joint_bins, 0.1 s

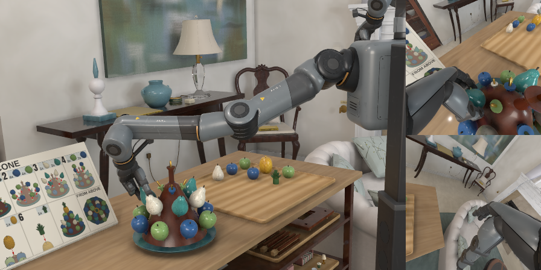R joints 84 56 -43 99 -111 99 -126, 544 -64 505, 0 0 -100, 100 0 0, 96, tips 17 -13 122, 29 106 123, 6 107 125, -18 107 121. L joints -24 58 60 44 75 -92 -43, 83 762 136, -11 -46 -88, -89 -35 29, 42, tips 17 -15 124, 26 -73 125, 6 -72 125, -14 -42 56. Torso joints 750. Base. Camera -1316 632 645, 97 -3 -23, -4 -100 -4

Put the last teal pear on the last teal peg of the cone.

128 128 128 128 128 128 128 255 128 128 128 128 128 128 128 128 128 128 128 128 128 128 128 127 128 128 128 116 128 129 128 128 127 128 128 127 128 128 128 128 128 128 128 128
